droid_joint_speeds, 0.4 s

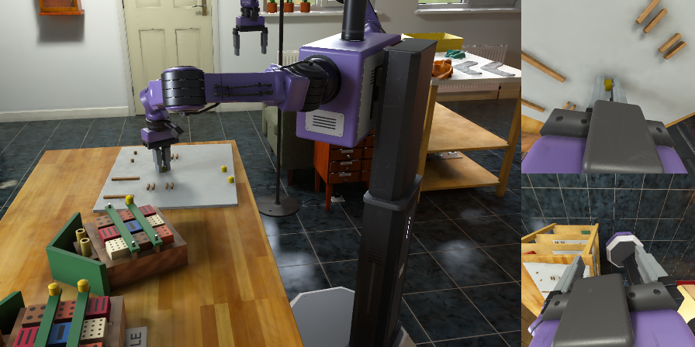R joints 144 36 41 88 100 101 -142, 529 -245 278, 0 0 -100, -62 -79 0, 94. L joints 103 60 62 103 -63 -85 42, 497 299 26, 0 0 -100, -39 -92 0, 15. Torso joints 739. Base. Camera -406 1239 596, 47 -78 -42, -86 -52 0

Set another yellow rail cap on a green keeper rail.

[0.00, 0.00, 0.00, 0.00, 0.00, 0.00, 0.00, 0.00, 0.33, 0.14, 0.00, 0.10, 0.30, -0.35, 0.06, 1.00, 0.000, 0.000, 0.000, 0.000]
